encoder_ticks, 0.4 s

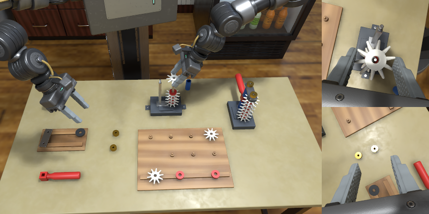R joints 109 60 -105 125 -56 6 -83, 485 -263 999, 25 43 -87, 87 -50 0, 47. L joints 104 35 -110 130 -44 6 -99, 380 88 946, -13 -48 -86, -97 26 0, 56. Torso joints 707. Base. Camera 1020 -176 1672, -57 19 -80, 29 96 2
3293,2736,855,3466,1407,2120,1106,47,3227,2442,795,3528,1550,2121,919,56,707,0,0,2048

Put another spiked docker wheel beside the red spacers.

3293,2736,855,3466,1407,2120,1106,47,3154,2434,773,3501,1562,2062,860,46,707,0,0,2048
